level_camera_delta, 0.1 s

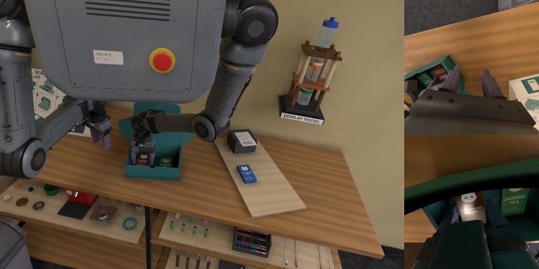R -182 800 906, 0 100 0, 100 0 2, 68. L -335 673 853, 0 100 9, -83 -5 55, 50. Base. Camera 836, 6 57 82, 99 -10 0

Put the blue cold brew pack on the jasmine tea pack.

R500495500 L500500500 B500500500
